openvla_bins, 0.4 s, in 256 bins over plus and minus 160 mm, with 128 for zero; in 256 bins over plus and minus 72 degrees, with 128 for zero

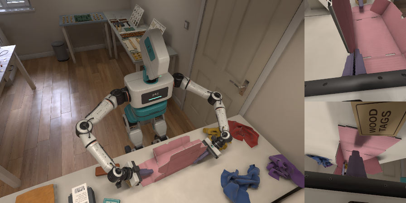R -9 436 1016, 71 23 67, -44 -59 68, 0. L 279 392 1074, -74 66 16, -43 -63 65, 3. Base. Camera 1054, 2 -72 -69

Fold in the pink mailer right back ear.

143 168 89 132 128 130 0 128 128 128 128 128 128 1 128 128 128
